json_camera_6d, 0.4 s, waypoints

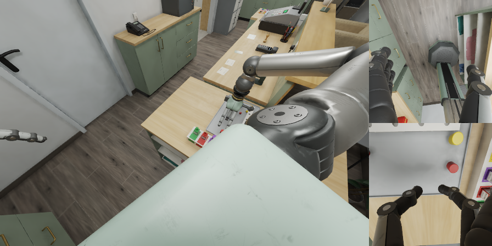R 267 -45 744, -2 57 82, -51 70 -50, 27, tips 0 -23 145, 23 101 130, 0 21 146, -23 102 130. L -482 84 331, 0 55 84, 79 -52 33, 126, tips 0 76 145, 23 -74 147, 0 -74 147, -23 -74 147. Base. Head -38 57. Camera 1578, 0 -54 -84
{"right": {"position": [0.267, -0.045, 0.744], "rotation": [0.857, 0.428, -0.285, -0.514, 0.697, -0.500], "gripper": 0.027, "thumb": [0.000, -0.023, 0.145], "index": [0.023, 0.101, 0.130], "middle": [0.000, 0.021, 0.146], "ring": [-0.023, 0.102, 0.130]}, "left": {"position": [-0.482, 0.084, 0.331], "rotation": [-0.615, -0.660, 0.430, 0.788, -0.516, 0.335], "gripper": 0.126, "thumb": [0.000, 0.076, 0.145], "index": [0.023, -0.074, 0.147], "middle": [0.000, -0.074, 0.147], "ring": [-0.023, -0.074, 0.147]}, "base": [0.000, 0.000, 0.000], "head": [-0.663, 0.994]}

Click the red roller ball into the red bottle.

{"right": {"position": [0.387, -0.091, 0.829], "rotation": [0.875, 0.404, -0.268, -0.485, 0.705, -0.518], "gripper": 0.026, "thumb": [0.000, -0.023, 0.144], "index": [0.023, 0.102, 0.130], "middle": [0.000, 0.021, 0.146], "ring": [-0.023, 0.102, 0.129]}, "left": {"position": [-0.481, 0.084, 0.331], "rotation": [-0.616, -0.660, 0.430, 0.788, -0.517, 0.335], "gripper": 0.126, "thumb": [0.000, 0.076, 0.145], "index": [0.023, -0.074, 0.147], "middle": [0.000, -0.074, 0.147], "ring": [-0.023, -0.074, 0.147]}, "base": [0.000, 0.000, 0.000], "head": [-0.662, 0.994]}
